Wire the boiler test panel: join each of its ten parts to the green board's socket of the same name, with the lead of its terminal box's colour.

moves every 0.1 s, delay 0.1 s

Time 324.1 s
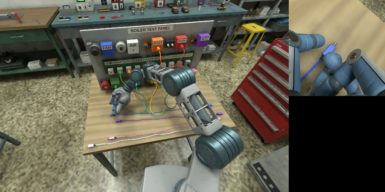C550 R455665364443575468480525595007t500461657i477500598m500486635r498500651e535588344 E509550

R500504500
R499511500
R500517500
R500518500
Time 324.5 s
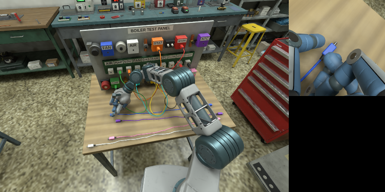C550 R455668364443575468480525595007t500461657i477500598m500486635r498500651e535589344 E509550

R500514499
R500507499
hold
hold
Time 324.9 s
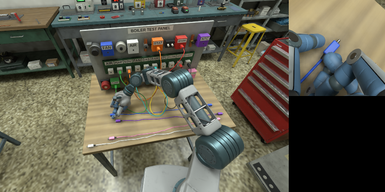C550 R455672364443575468480525595006t500461657i477500598m500486635r499500651e534591345 E509550

Rt500511500
Rt500512504
Rt500521497
Rt500527491
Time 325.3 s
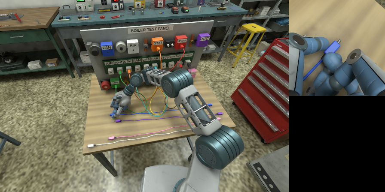C550 R455672364443575468480525595000t500470660i477500598m500486635r499500651e534591345 E509550

Rt500532482
Rt500532482r506500496
Rt500532482r509500493
Rr512500491
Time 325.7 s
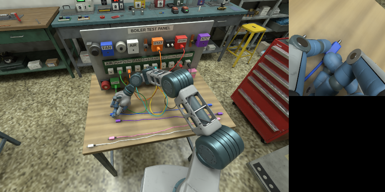C550 R455672364443575468480525595000t500474659i477500598m500486635r498500651e534591345 E509550

Rr515500488
Rr516500487
hold
hold
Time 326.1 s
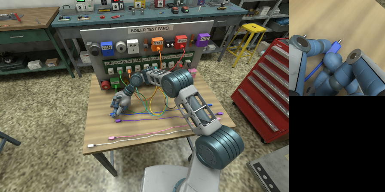C550 R455672364443575468480525595000t500474659i477500598m500486635r499500650e534591345 E509550

R500489500
R500477500
R503466499500505500500
R507463498500510500500
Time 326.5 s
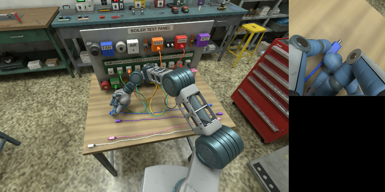C550 R455666364442575468481525595000t500474659i477500598m500486635r499500650e535589344 E509550

R510464499500515500500
R512467500500518500500
R513470501500519500500e524475470
R515471501500519499500
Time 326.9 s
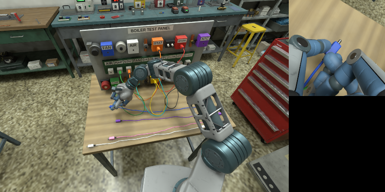C550 R459652364437575482503525597000t500474659i477500598m500486635r499500650e543576334 E509550

R516472502500519499500
R517473503500519500500
R519474504500518500500
R520475505500518500500
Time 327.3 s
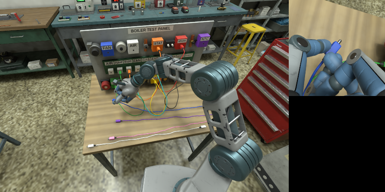C550 R466640366435576500530525592000t500474659i477500598m500486635r499500650e552566321 E509550

R520477507499519499500
R521478508499519499500
R522480510500519500500
R523482512500519500500
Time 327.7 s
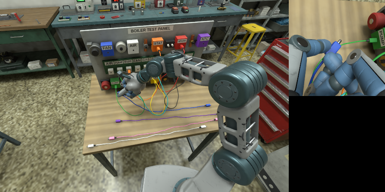C550 R475631369437576517554526580000t500474659i477500598m500486635r499500650e560559310 E509550

R522485513500519499500
R522487515500519499500
R522490517500519499500
R521493519500519500500
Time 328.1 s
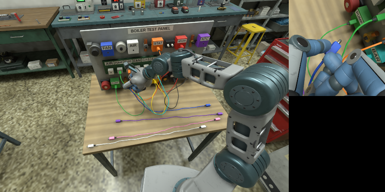C550 R485624376445576534574526562000t500474659i477500598m500486635r499500650e564555302 E509550

R519496521500519500500
R518498522500519500500
R516501523500519499500
R513503526500518499500
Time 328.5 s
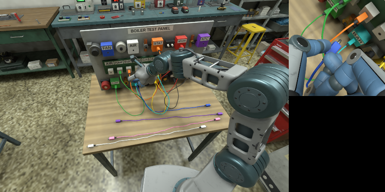C550 R493623385456576547588526540000t500474659i477500598m500486635r499500650e565554300 E509550

R511508534500513500500
R509513540500508500500
R506514537
R500511527
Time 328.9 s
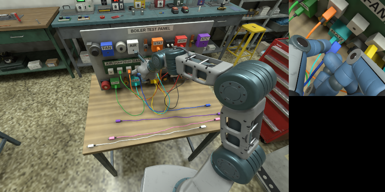C550 R498627400465577553593526524000t500474659i477500598m500486635r499500650e561556306 E509550

R499505514
R500501505
hold
hold
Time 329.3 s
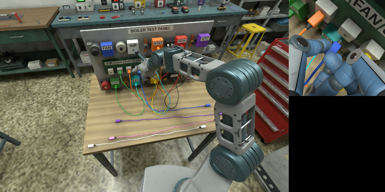C550 R498629405465577553593526524000t500474659i477500598m500486635r499500650e558559312 E509550

hold
R499500504500501500500
R498500508499502500500
R498501510
R499500509
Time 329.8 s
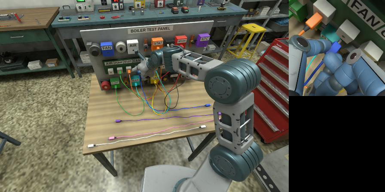C550 R497629407466577554594526523000t500474659i477500598m500486635r499500650e557559314 E509550

R500499507e499506505
R500499507
hold
hold
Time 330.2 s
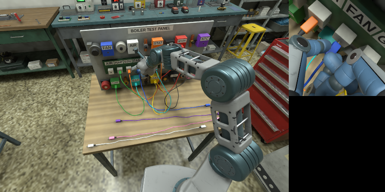C550 R497629409466578553594526523000t500474659i477500598m500486635r499500650e557561316 E509550

hold
R500500505
R501500507
R501500509
R501500510
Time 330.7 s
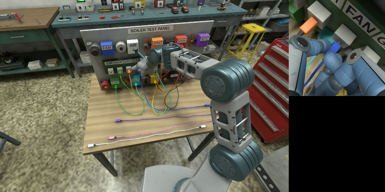C550 R497629410465578553594526523000t500474659i477500598m500486635r499500650e557561317 E509550

hold
R501502509
R501502510
hold
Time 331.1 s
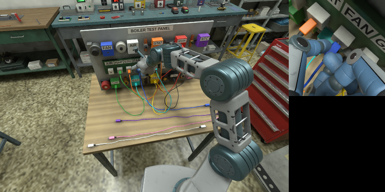C550 R497629411465578553594526524000t500474658i477500598m500485634r500500649e556561317 E509550

R502502510
hold
hold
R503501509
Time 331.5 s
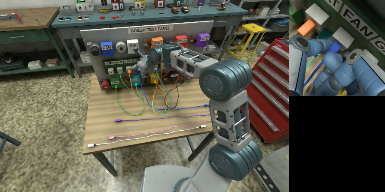C550 R497629411465578553594526524000t500474658i477500598m500485634r500500649e556562318 E509550

hold
hold
R502500503
R501500498
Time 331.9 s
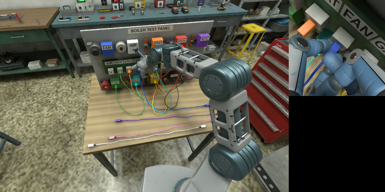C550 R497629412465578552593526524000t500474658i477500598m500485634r500500649e556562318 E509550

R501500497
hold
hold
Rt500495498r503500499
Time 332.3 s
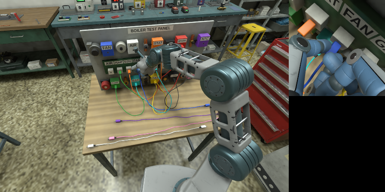C550 R497629410465577554594526523000t500474659i477500598m500485633r501500649e556561316 E509550

Rt500486497r504500498
Rt500489495
Rt500485497r503500497
Rt500492501r503500498
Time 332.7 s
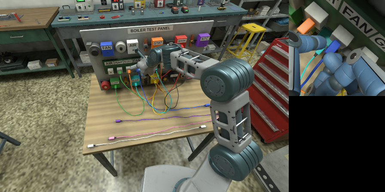C550 R497629410466577553594526522004t500463654i477500598m500485634r499500651e556561316 E509550

Rt500498503
Rt500504503
hold
hold
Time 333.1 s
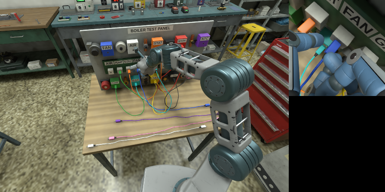C550 R497629410466577553594526522008t500459657i477500598m500486635r499500651e556561316 E509550

hold
hold
R501488495
R504476488500502500500
R510466477500509500500
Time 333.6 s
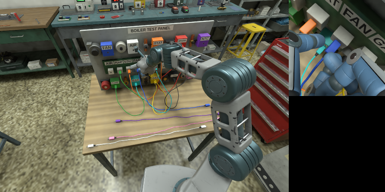C550 R497626409466577554594526522006t500461657i477500598m500486635r498500651e557560315 E509550

R517466468500515500500
R526474462500518500500
R536486461500519499500
R543497465500520499500
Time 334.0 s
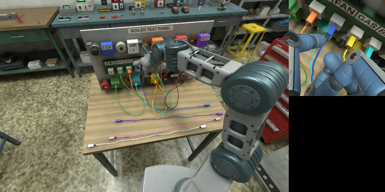C550 R506614395477577560596527503006t500461657i477500598m500486635r498500651e562553302 E509550

R545506468500520499500
R547512472500520499500
R549516476499520499500
R550519480499520499500
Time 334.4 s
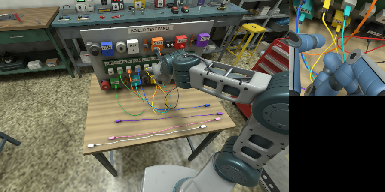C550 R525616383495576564593527476006t500461657i477500598m500486635r498500651e571550289 E509550

R550521483500520499500
R550522485500520499500
R549523488500520499500
R549524490500520499500
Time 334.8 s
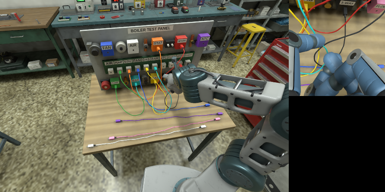C550 R546625376513576563583526451006t500461657i477500598m500486635r498500651e575549283 E509550

R548525492500519499500
R549525493500519499500
R549526495500520500500
R548526496500520500500e493507511
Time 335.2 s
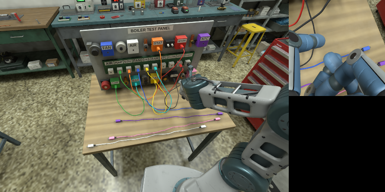C550 R568635372531576557566526430006t500461657i477500598m500486635r498500651e575550284 E509550

R547527498500520499500e493508515
R546529499500519499500e493511522
R544531502500519499500
R542534504500518500500
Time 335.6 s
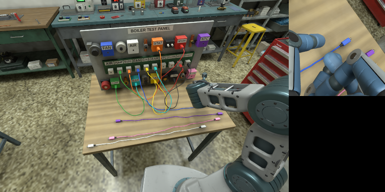C550 R588648371547576546543525414006t500461657i477500598m500486635r498500651e573553290 E509550

R538536505500515500500
R529535505500509500500
R518528505e501518517
R508516502e502512506
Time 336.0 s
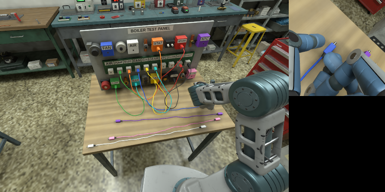C550 R603662373554576536527525407006t500461657i477500598m500486635r498500651e572560303 E509550

hold
R499500501
R499500500500500500500
R500500500
R500504500
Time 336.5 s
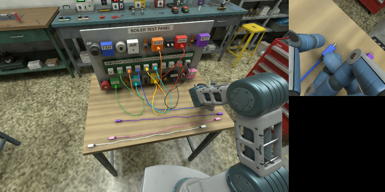C550 R604665373554576536527525407006t500461657i477500598m500486635r498500651e572563305 E509550

R499510500500501500500e498513500
R499516500e498519499
R500518499e498518501
R500515500e499514500
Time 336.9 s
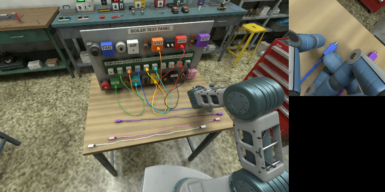C550 R603669373555576536526525407006t500461657i477500598m500486635r498500651e571568306 E509550

R500507500500500500500
hold
hold
hold
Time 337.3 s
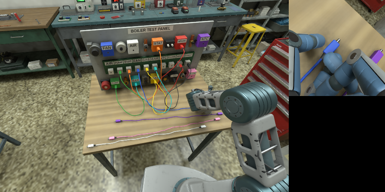C550 R603672373555575536526525407006t500461657i477500598m500486635r499500651e571571306 E509550

Rt500514503
Rt500517501
Rt500525493
Rt500531485
